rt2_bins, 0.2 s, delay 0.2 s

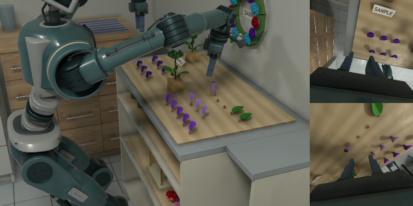R 542 -158 136, -15 11 -98, -58 -81 -1, 43. L 445 323 180, 0 0 -100, -5 -100 0, 46. Base. Camera -158 -1390 713, 32 83 -45, 93 -37 -2

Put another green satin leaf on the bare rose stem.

0 139 93 106 129 129 165 156 128 128 128 128 128 128 149 128 128 128
